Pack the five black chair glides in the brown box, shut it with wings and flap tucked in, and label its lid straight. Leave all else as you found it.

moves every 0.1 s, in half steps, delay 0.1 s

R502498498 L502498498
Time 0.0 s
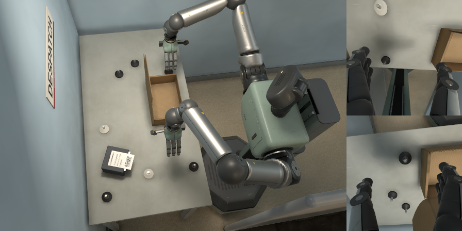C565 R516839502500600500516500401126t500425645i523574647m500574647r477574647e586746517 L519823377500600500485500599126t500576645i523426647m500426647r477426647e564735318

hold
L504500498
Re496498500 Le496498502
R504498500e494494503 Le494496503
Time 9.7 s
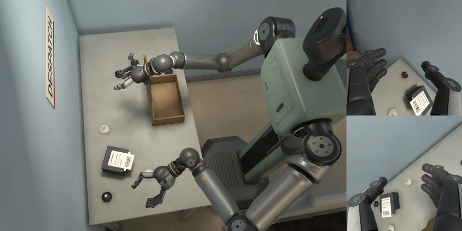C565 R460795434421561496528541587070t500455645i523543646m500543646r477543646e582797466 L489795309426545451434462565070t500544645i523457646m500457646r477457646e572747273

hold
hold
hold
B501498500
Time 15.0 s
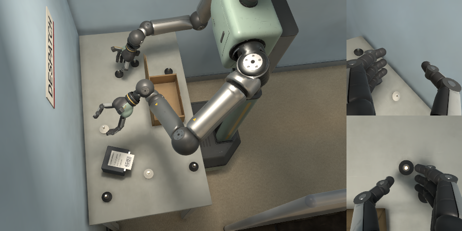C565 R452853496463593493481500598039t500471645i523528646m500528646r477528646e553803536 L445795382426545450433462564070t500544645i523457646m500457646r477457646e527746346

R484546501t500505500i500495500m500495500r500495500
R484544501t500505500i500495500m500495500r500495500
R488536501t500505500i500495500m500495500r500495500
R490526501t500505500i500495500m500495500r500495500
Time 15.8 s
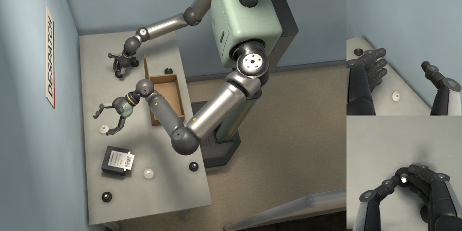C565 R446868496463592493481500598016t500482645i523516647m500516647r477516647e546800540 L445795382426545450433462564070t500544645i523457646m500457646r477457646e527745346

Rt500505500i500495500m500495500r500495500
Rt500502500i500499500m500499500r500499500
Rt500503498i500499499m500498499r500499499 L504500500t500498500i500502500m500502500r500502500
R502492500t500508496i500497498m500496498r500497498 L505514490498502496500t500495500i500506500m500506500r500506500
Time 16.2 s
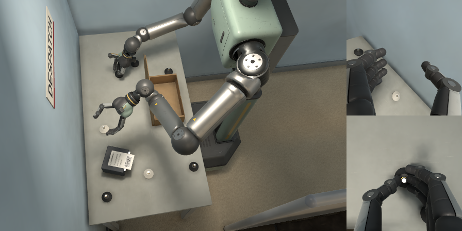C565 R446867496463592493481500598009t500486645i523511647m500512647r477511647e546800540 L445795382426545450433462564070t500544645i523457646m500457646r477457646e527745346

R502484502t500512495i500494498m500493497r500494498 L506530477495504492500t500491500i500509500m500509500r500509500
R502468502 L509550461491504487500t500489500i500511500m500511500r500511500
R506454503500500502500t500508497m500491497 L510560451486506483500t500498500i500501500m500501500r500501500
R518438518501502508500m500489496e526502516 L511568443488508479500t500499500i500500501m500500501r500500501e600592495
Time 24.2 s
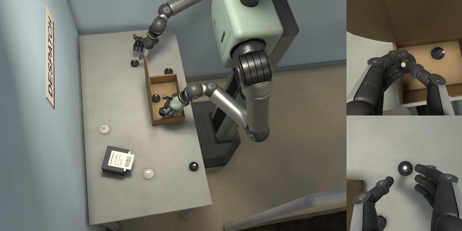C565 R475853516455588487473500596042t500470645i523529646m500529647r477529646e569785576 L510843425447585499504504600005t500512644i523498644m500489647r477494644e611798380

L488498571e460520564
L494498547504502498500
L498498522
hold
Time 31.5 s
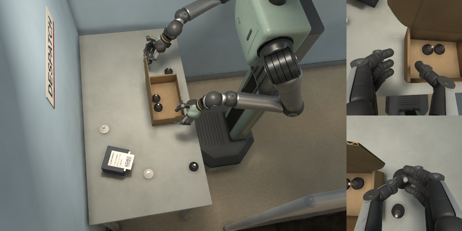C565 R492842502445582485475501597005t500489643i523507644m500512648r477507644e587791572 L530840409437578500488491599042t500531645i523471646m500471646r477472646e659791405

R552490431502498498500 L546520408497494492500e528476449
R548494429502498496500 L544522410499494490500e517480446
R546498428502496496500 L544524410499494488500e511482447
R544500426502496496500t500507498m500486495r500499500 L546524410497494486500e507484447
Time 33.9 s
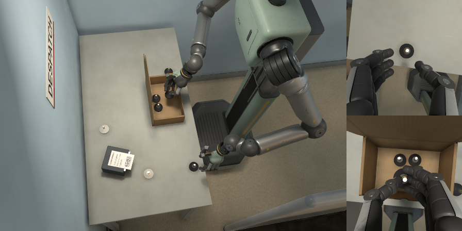C565 R518843451456589486469500595006t500488645i523506644m500512648r477506645e562796547 L558851358459590490477500597042t500531645i523471646m500471646r477472646e666779377

R496518502t500506498i500501501 L494510503t500496500i500503500m500503500r500503500
R492540503t500505498m500489496 L486524503t500495500i500504500m500504500r500505500
R490560503 L480538504t500495500i500504500m500504500
R488572503t500504498r500501500 L476546504t500495500i500504500m500504500r500504500
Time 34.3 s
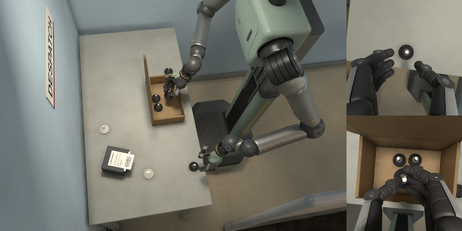C565 R517847451456589486469500595006t500488645i523507645m500511648r477507645e563797547 L557854358459590490477500597038t500529645i523473646m500473646r477473646e664781378

R492566503m500490496 L478542502t500495500i500504500m500504500r500504500
R496552502t500504499i500501500 L484534501t500495500i500504500m500504500r500504500
R498540504m500489496e495500494 L488526501t500495500i500504500m500504500r500504500
R500530504t500504499i500501500m500492497 L492520501t500495500i500504500m500504500r500504500
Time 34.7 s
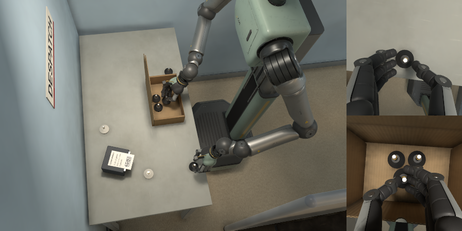C565 R515862452456589486469500595006t500487645i523508645m500511648r477508645e564797546 L552863358459591490477500597028t500523645i523477646m500477646r477478646e659785380

R500518502t500502499i500499500m500497499 L496510500t500495500i500504500m500504500r500504500
R502508502t500500499i500499500m500501500 Lt500495500i500504500m500504500r500504500
R502502502i500501500m500501500r500501500 Lt500495500i500504500m500504500r500504500
R502500502t500499500m500501500 Lt500495500i500504500m500504500r500504500
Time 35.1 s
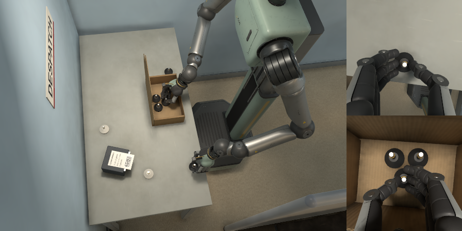C565 R515866452456589486469500595008t500486645i523508645m500511648r477508645e563797545 L550866358459590490477500597018t500518645i523482646m500482646r477483646e657787380

Rt500499500i500502500m500501500r500502500 Lt500495500i500504500m500504500r500504500
R502494502t500497500i500504500m500503500r500504500 Lt500496500i500504500m500504500r500504500
R502478502t500493500i500508501m500508499r500508501 L500494502i500504500m500504500r500504500e499496492
R502458502t500493500i500509501m500508499r500509501 L500484502t500499500i500504500m500501500
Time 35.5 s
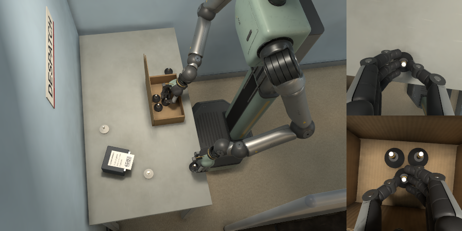C565 R515866452456589486469500595011t500485645i523510645m500513648r477510645e563797545 L550866358459590490477500597010t500513645i523486646m500486646r477487646e657787380

R501444506500498500500t500495500i500508501m500506499r500508501 L502468502t500496498i500501499m500501499r500501499
R501438516500492502500t500501500i500502501m500500499r500502501 L501452506t500491496i500502499m500504498r500502499
R506432540498484504500t500498499i500504500m500501499r500504500 L492434523496502502500t500487494i500503498m500506497r500504498
R510430563496480504500t500495500i500506500m500504500r500506500 L486422543492504503500t500489495m500507497
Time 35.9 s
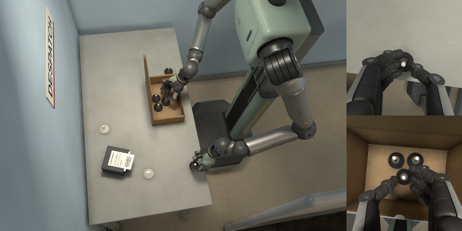C565 R515853454456588484465500594022t500480645i523518647m500520647r477518647e566796552 L550858359458590489477501597007t500510644i523489646m500486646r477490646e659785379

R513442583496480504500t500491500i500510500m500509500r500510500e577488579 L480426564490506503500t500491496i500503499m500509497r500504499e499504506
R514460593498482504500t500491500i500509500m500509500r500509500e595486570 L473438577492506503500t500493497m500511496e491510509
R515480599500486502500e607486555 L467454583494508503500e481518512
R517498601502490500500e602482543 L464466590496508500500i500501500m500512496e474518504
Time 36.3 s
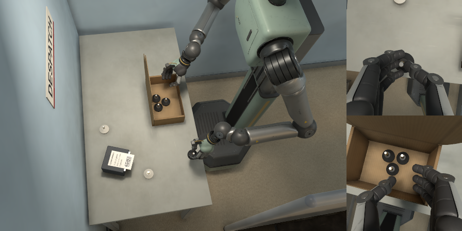C565 R517843469456587476453500588035t500473645i523526647m500526647r477526647e581794564 L546845371456589486480506598006t500508643i523492644m500484647r477494644e658786380

R517514603504494498500e578474545 L462476594500508500500e464514481
R517526599506496495500e549464550 L462486596502508500500
R516536593505498493500e529460552 L462496596504508498500
R514540585503500492500e518460549 L465504598504508498500
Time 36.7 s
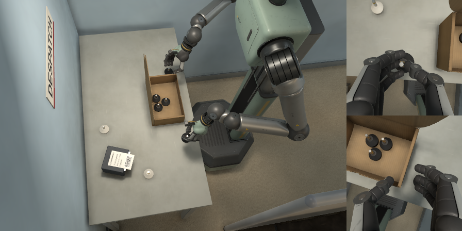C565 R521845491459588476447499585042t500470645i523529647m500529646r477529647e598789574 L538839391455589488486507599006t500508643i523493644m500484647r477494644e650789375

R512534563501502494500 L467506599506506497500
R510522543502500496500 L470510595506506497500
R506510524 L469510601506506497500
L469510597506504497500
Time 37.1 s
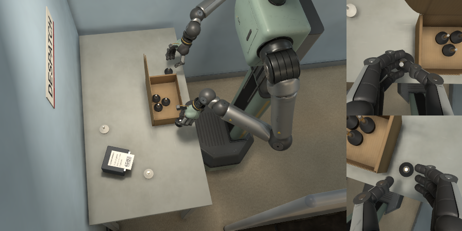C565 R524852505464590477447500585042t500470645i523529647m500529646r477529647e601782583 L530841412457590492490504599006t500508643i523493644m500484647r477494644e631792367

L470508595506504497500
L474508591506504497500
L480504568
L488500547502502500500t500494498m500513496
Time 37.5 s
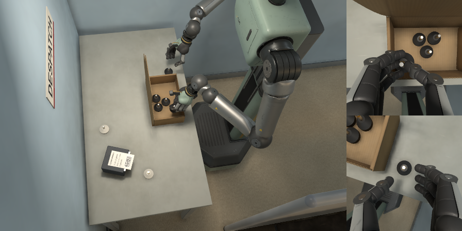C565 R524853506464590477447500585042t500470645i523529647m500529646r477529647e601781583 L523843432459591496493501600006t500508643i523493644m500484647r477494644e612797372

L496498522
hold
hold
hold
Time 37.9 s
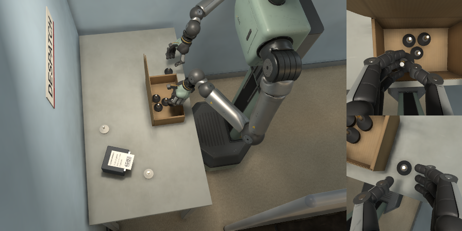C565 R524853506464590477447500585042t500470645i523529647m500529646r477529647e601781583 L521843438459591497494500600006t500509644i523493644m500485647r477494644e607798374

Lm500511496
Lt500494498
R502500498 L500500498t500495498r500499500
hold
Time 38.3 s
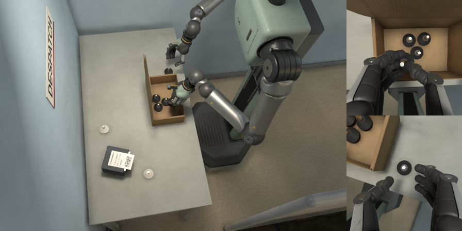C565 R524853506464590477447500585042t500470645i523529647m500529646r477529647e601781583 L521843438459591497494500600006t500509644i523493644m500486647r477494644e607798375

Lt500495498
R502498498 L504498498m500510496
Li500499501
Lr500500501
R500504498t500503500i500497500m500497500r500497500 L498508498
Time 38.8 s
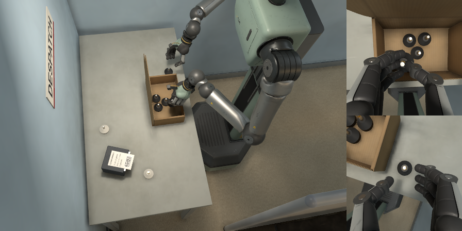C565 R524853506464590477447500585042t500470645i523529647m500529646r477529647e601781583 L521843438459591497494500600006t500509644i523493645m500486647r477494644e607798375

R495516494t500505500i500495500m500495500r500495500 L494524497
R489530491 L490544495t500496499m500509497
R485542487t500505500i500495500m500495500r500495500 L488564495t500497499m500508497r500499500
R487544487t500505500i500495500m500495500r500495500 L490568495i500499500e481496492
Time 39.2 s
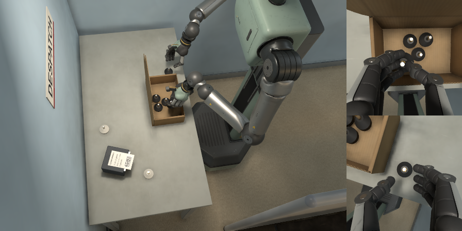C565 R522856505464590477447500585035t500473645i523525646m500525646r477525647e601783581 L519849438459591497494500600006t500510645i523492645m500486647r477493645e606798374

R489536491t500505500i500495500m500495500r500495500 L493556495t500497499m500507498
R491528493t500505500i500495500m500495500r500495500 L498544498m500506498r500499500
R493522493t500505500i500495500m500495500r500495500 L502532500m500507498e503504510
R495514494t500504500i500495500m500495500r500495500 L502522500t500498499m500504499
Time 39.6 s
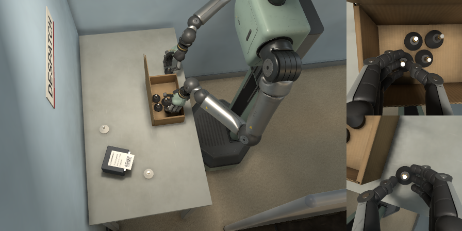C565 R519866503464590477447500585023t500479645i523519646m500519646r477519647e599787576 L517862437459591497494500600007t500510645i523491645m500486647r477492645e603798374

Rt500504500i500495500m500495500r500495500 L504514500t500499500m500500499
R502500500t500504500i500495500m500495500r500495500 L500504500t500501500m500499500
Rt500504500i500495500m500495500r500495500 Li500499500r500499500
Rt500504500i500495500m500495500r500495500 Lt500501500i500498500m500499500
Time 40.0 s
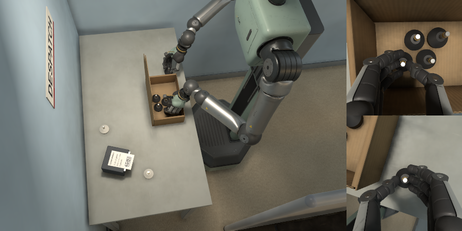C565 R518867502464590477447500585014t500483645i523514647m500514647r477514647e599788576 L517865437459591497494500600009t500511645i523491645m500485647r477492645e603798374

Rt500504500 Lt500502500m500499500r500498500
R502496500t500501500i500499500m500499500r500499500 L502488500t500506499i500495500m500495499r500495500
R502490500t500504498i500499499m500498499r500499499 L502468500t500510500i500490501m500492500r500490501
R502484500t500508496i500497498m500495498r500497498 L502454498502502502500i500491501m500494500
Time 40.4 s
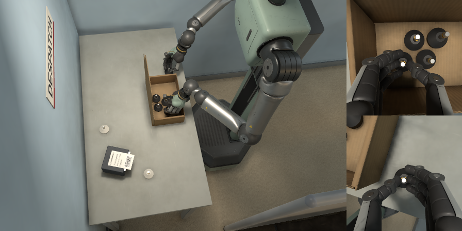C565 R518867502464590477447500585009t500485645i523510647m500512647r477510647e599788576 L517864437459591497494500600012t500513645i523489645m500483647r477490645e603798374

R502480500t500511495i500495498m500493497r500495498 L502450496504504504500t500506500i500494501m500497500r500493501
R502476500e495496507 L505448484505508508500t500502500i500498501m500501500
R502470498500502502500m500491497r500496499e497494508 L503436464507512513500t500504500i500496500m500498500r500495500e556490473
R501462494500504504500i500498499m500489496 L501430444510518519500e578484471
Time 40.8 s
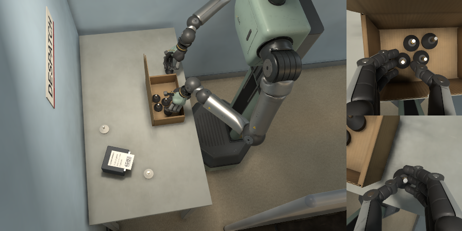C565 R518863503464590478447500585006t500489643i523506645m500513647r477506645e599787577 L517854436456590501497497600025t500521645i523481646m500478647r477481646e609798373

R503456492502506504500t500507498 L502430428510520523500i500497500m500499500e583476466
R503452486503508506500 L501438418508522523500e566466450
R500448480503512508500i500499500m500488495 L496444410504524524500e544452430
R498450472501514506500r500499500 L490452411502526522500e527438419
